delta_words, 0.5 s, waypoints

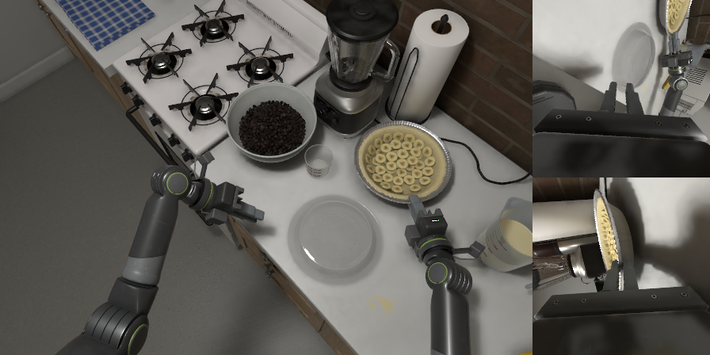R 289 885 371, -8 35 93, 3 94 -35, 7. L -80 827 324, 74 67 -9, 66 -74 -9, 15. Camera 1836, -6 89 45, 100 7 0

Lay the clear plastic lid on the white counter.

R right 1 down 1 tipnear 1 open 27 L left 10 up 26 away 1 open 19
